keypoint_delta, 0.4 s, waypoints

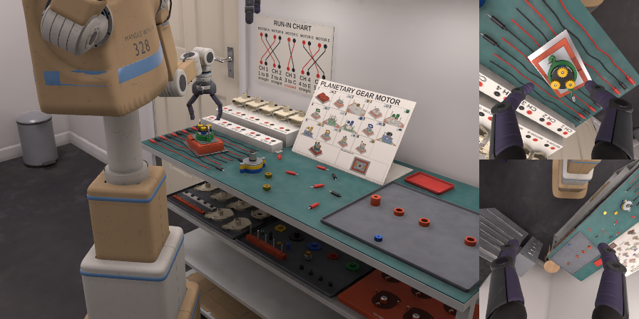R 28 170 1197, 0 100 0, 14 0 99, 126, tips 0 -74 146, 0 74 147. L -140 673 1963, 1 100 0, -100 1 8, 84, tips 0 50 146, 0 -50 147. Base. Camera 809, 0 40 92, 100 1 0

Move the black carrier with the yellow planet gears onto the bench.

R500500499501501500501500500 L493500507495500501504501500t500500500i500500500 B499500500
